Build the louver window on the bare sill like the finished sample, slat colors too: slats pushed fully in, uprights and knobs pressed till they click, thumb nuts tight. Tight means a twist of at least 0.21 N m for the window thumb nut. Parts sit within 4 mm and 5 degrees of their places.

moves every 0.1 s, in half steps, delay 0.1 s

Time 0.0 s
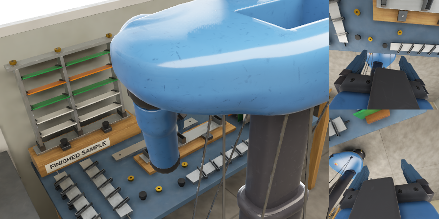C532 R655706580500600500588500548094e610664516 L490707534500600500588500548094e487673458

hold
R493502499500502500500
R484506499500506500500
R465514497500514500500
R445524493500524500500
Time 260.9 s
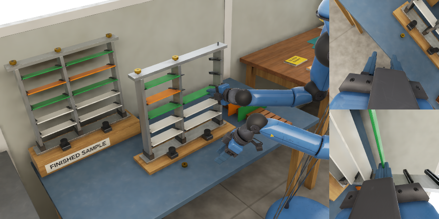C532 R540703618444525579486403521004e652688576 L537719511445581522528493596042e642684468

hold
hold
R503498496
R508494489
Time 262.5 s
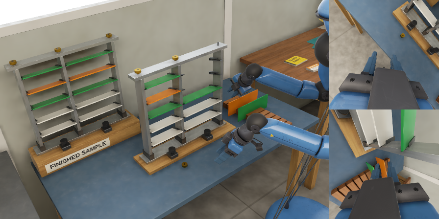C532 R571714629471579554454439565024e662688576 L537719511445581522528493596042e642684468

R565534593472500483500
R564534594472500485500
R562534594472500485500
R559534593472500483500
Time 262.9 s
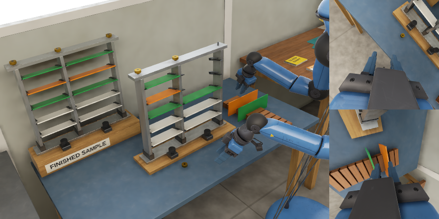C532 R586722650483593533447463576024e656688581 L537719511445581522528493596042e642684468

R558534592471500481500
R557532590470500484500
R549532578473498486500
R539532557480498490500
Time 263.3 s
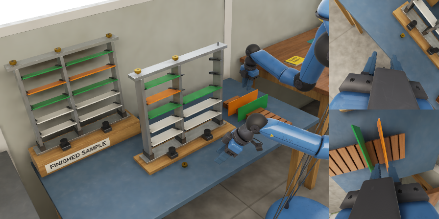C532 R599730670494599511443488582024e647685598 L537719511445581522528493596042e642684468

R526534534488500493500
R512540514
R501538502
R501524497
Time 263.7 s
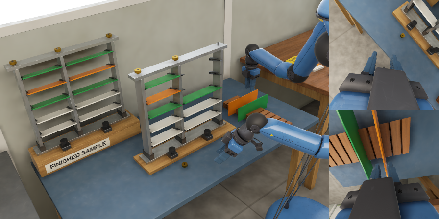C532 R605738679500600499443500582024e644681609 L537719511445581522528493596042e642684468

R500510500
hold
hold
hold
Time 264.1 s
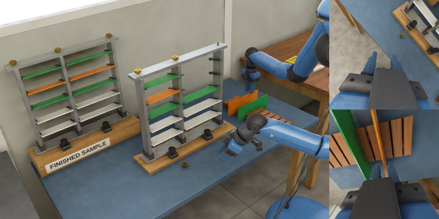C532 R605742679500600500443500582024e644681609 L537719511445581522528493596042e642684468

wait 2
R501506497
R501514497
R500522500
R500524500
